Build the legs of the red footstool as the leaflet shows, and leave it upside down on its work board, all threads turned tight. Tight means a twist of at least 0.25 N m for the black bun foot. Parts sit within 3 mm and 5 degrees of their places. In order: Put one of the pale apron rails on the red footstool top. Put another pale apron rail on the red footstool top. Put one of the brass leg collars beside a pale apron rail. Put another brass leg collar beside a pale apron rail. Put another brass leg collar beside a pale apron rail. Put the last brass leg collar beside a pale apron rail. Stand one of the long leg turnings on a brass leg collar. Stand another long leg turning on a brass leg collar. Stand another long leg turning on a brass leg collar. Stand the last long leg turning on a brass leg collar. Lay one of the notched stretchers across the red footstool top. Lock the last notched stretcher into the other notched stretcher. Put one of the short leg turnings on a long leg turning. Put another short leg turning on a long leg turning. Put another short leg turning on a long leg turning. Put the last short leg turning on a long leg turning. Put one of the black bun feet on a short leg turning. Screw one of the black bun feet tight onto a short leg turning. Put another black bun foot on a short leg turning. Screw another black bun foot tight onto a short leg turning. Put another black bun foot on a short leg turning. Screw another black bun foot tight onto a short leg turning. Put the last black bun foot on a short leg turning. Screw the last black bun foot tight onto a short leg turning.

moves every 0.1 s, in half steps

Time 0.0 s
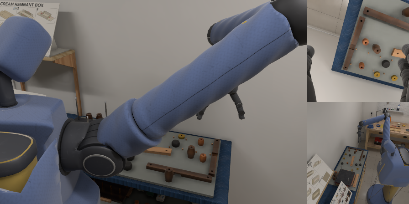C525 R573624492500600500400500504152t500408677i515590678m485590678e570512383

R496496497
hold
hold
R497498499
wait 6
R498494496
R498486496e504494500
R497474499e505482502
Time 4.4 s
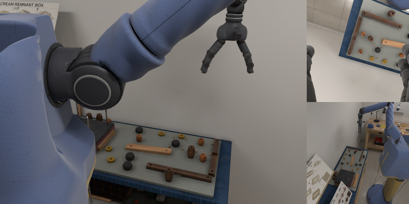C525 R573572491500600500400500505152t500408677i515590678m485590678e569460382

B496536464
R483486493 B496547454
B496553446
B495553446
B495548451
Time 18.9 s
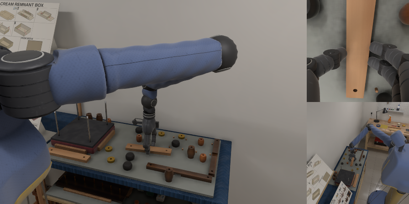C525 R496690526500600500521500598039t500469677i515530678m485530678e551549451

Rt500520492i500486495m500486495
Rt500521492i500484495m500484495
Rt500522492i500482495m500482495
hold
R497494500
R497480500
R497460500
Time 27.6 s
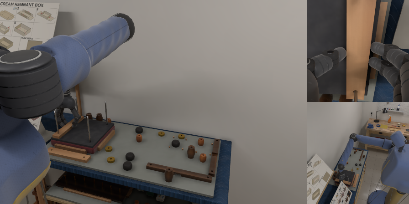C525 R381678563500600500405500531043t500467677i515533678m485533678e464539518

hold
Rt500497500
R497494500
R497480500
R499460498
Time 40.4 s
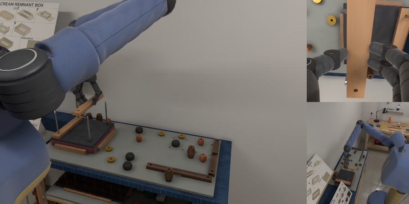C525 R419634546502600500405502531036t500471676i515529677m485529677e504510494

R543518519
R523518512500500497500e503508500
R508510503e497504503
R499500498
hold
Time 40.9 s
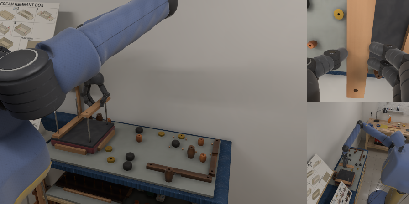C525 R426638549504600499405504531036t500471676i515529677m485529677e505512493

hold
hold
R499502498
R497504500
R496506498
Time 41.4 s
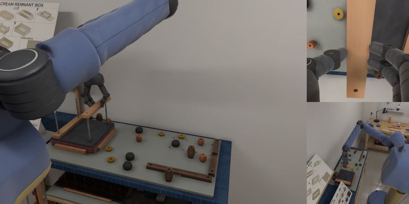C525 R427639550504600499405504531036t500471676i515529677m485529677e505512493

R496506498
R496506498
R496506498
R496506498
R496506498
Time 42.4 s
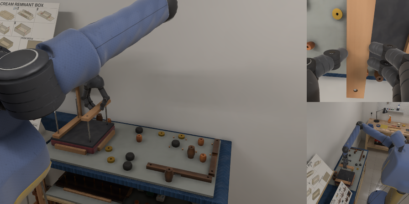C525 R426643550504600499405504531036t500470676i515529677m485529677e505515494

R499512498501500504500
R500528497504500507500
R502544496502500506500
R500554497e504538507
R496558498e499540511
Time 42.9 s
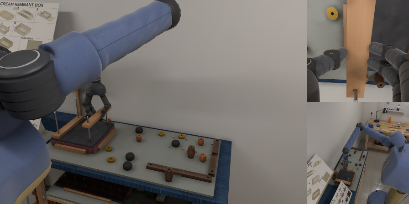C525 R427655549500600500405500531036t500470676i515529677m485529677e508522494

R495558497e499544511
R497558497e496542511
R499560496e498544510
R499558498e499546508
R497554500e495542510
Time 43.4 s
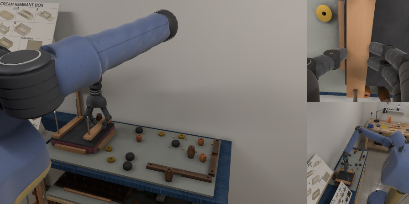C525 R427672549500600500405500531036t500470676i515529677m485529677e507534498

R497542500
R496528495t500516495i500488497m500488497
R497512497t500506498i500496499m500496499
R499502498t500499500i500501500m500501500
Rt500498500i500502500m500502500
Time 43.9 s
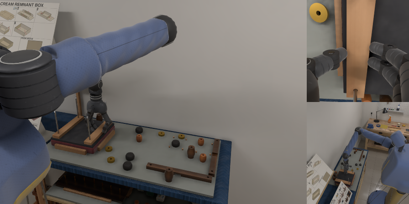C525 R427678549500600500405500531039t500469676i515530677m485530677e506538499

Rt500497500i500503500m500503500
Rt500496500i500504500m500504500
Rt500495500i500505500m500505500
Rm500503500
R496494498
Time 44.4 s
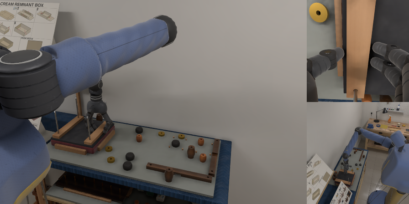C525 R427678549500600500405500531050t500463676i515536678m485536678e506539499

R496478498m500501500
R499458498
R500430497e506458489
R501406492t500503500i500497500m500497500e513438481
R507392478t500502500i500498500m500498500e522432470
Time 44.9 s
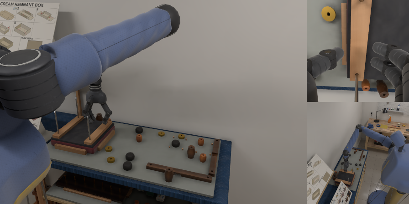C525 R427660548500600501405500531049t500464676i515535678m485535678e508529496

R517394459t500509498i500493499m500493499e537436457
R530414434t500502500i500499500m500499500e551448445
R539438413t500509498i500493499m500493499e560462438
R547466401t500497501i500501501m500501501e569482433
R551488394e572498430
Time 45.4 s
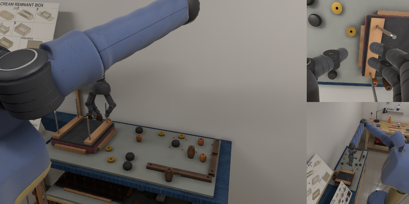C525 R438643527500600502405499531039t500469675i515531678m485531678e523515480

R549516394e566514435
R544538401t500498501e559530443
R536564419e548550461
R526588438e537566479
R514598464e517572498
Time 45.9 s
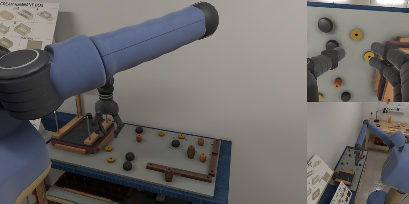C525 R448657506500600501405500531044t500466677i515532678m485532678e537525468

R504592483e505568509
R499568493e504554507
R497542497e503538503
R497520497e506518498
hold
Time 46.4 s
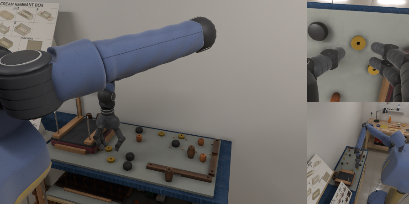C525 R449674504500600500405500531044t500466677i515532678m485532678e537537470

hold
hold
hold
hold
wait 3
R497512500
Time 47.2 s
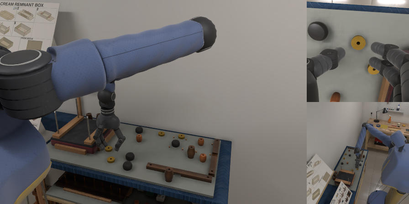C525 R449675504500600501405500531044t500466677i515532678m485532678e537537470

R497528500
R497542500500502500500
R497548500
R497548497e500538503
R497542497e498528504
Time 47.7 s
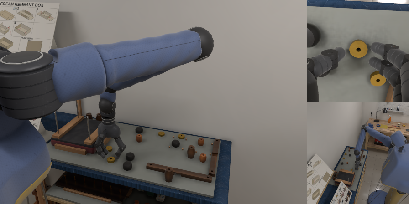C525 R449686504500600500405500532044t500466677i515532678m485532678e536545472

R497528497
R497516500
R499508498
hold
hold
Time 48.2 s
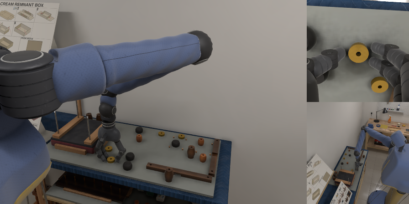C525 R449691504500600501405500532045t500466677i515533678m485533678e536549473

hold
Rt500509500i500491500m500492500
R496500498t500501500i500499500m500499500
Rt500505499i500495499m500495499
Rt500509497i500492498m500492498
Rt500513497i500489498m500490498
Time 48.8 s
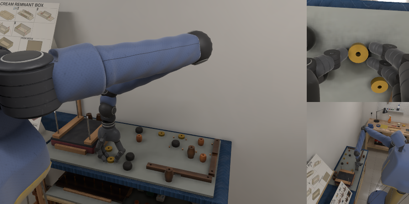C525 R449691504500600501405500532032t500472676i515527677m485527677e535549473

Rt500510497i500492498
Rt500509497i500493498m500491498
Rt500509497
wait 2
R499480498
R499460498
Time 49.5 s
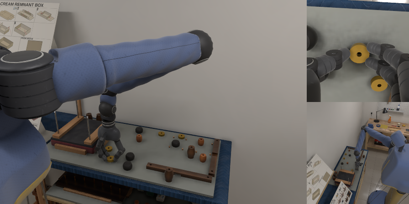C525 R449689504500600501405500532028t500475675i515525677m485525677e536548473

R496432501
R494410505e507436486
R489396512e499426490
R483390520e492426494
R477392531e489430499
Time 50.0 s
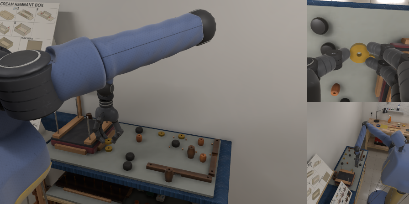C525 R447663507500600501405500532028t500475675i515525677m485525677e536531470

R469396543e478434508
R461408555e467440520
R453420565e455450531
R446436576e452462539
R440448584e441472548
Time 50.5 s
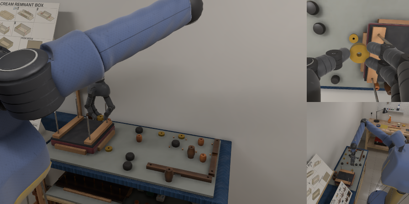C525 R435641525500600500405500532028t500475675i515525677m485525677e525515478

R439464588e435482554
R437474592e434494555
R437484592e432502556
R437490592e427502556
R436494590
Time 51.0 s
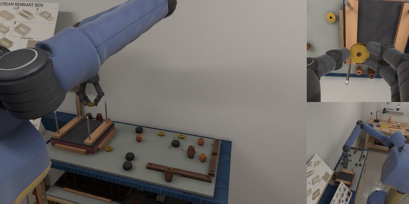C525 R418636551500600499405500532028t500475675i515525677m485525677e504512494

R434494592
R434494592
R435496593e416512547
R435496593e413512544
R437494592e411512540
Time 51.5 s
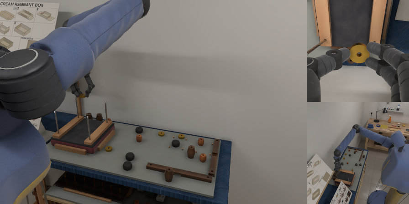C525 R401636577500600499405500532028t500475675i515525677m485525677e480514508

R440494584e412516536
R448498571503500500500e418518531
R465508549e446520520
R483516523e474520512
R495512507
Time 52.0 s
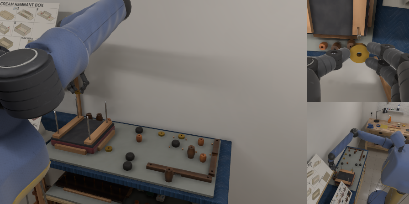C525 R391638592499600500405500532028t500475675i515525677m485525677e462518515

R500502500
hold
hold
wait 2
R497498497
hold
